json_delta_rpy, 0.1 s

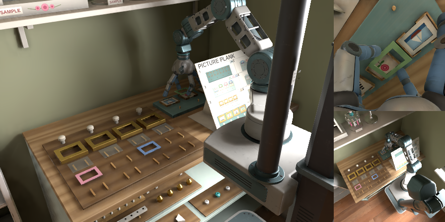R 607 -109 72, -1 0 -100, 100 -1 -1, 51, tips 0 -35 157, 112 0 147, 0 35 157, -112 0 148. Base. Camera -375 694 645, 72 -51 -48, -59 -80 -4

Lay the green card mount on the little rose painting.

{"arm": {"position": {"x": 4.6, "y": -13.2, "z": -4.9}, "grip": 0.23}}
